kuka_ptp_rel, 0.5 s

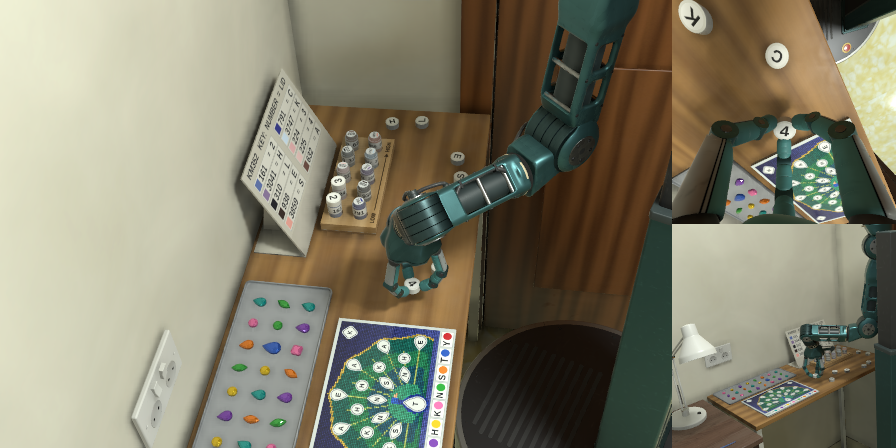R joints -64 1 94 -40 -105 -79, 267 228 50, 1 0 -100, -72 69 0, 22, tips 0 -18 152, 17 10 152, -18 10 151. Torso joints 778. Base. Camera -205 1067 1258, 40 -55 -74, -86 -51 -9

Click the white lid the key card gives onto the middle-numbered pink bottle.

PTP_REL {A1 15.64, A2 2.77, A3 6.66, A4 -1.74, A5 -7.60, A6 -6.17}
GRIP(7.4)
